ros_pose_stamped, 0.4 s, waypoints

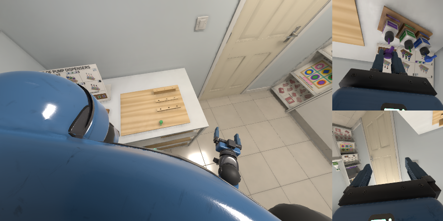R 391 -202 225, 94 4 -34, -4 100 0, 94. L 252 671 208, 29 21 -93, -58 82 1, 24. Base. Camera 89 27 817, 44 19 -88, 40 -92 0
right_pose: {position: {x: 0.3912, y: -0.2023, z: 0.2248}, orientation: {x: -0.016, y: 0.819, z: 0.011, w: 0.573}}
right_gripper: {position: 0.0940}
left_pose: {position: {x: 0.2522, y: 0.6713, z: 0.2082}, orientation: {x: -0.298, y: 0.937, z: 0.059, w: 0.172}}
left_gripper: {position: 0.0243}
base: {forward: 0.0000, left: 0.0000, turn_left: 0.000}

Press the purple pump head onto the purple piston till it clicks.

right_pose: {position: {x: 0.3918, y: -0.2026, z: 0.2250}, orientation: {x: -0.016, y: 0.819, z: 0.011, w: 0.573}}
left_pose: {position: {x: 0.2517, y: 0.6714, z: 0.1905}, orientation: {x: -0.299, y: 0.937, z: 0.060, w: 0.170}}
left_gripper: {position: 0.0003}
